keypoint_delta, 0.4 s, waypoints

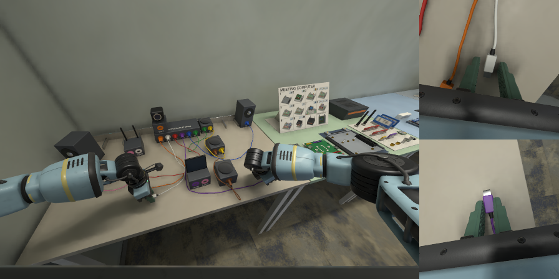R 287 576 395, 55 82 16, 28 0 -96, 15. L -251 573 303, 9 99 4, 43 0 -90, 30. Base. Head 0 40. Camera 592, 0 64 76, 100 0 0

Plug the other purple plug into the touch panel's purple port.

R495484479501500493495500522 L500497500 B500500500
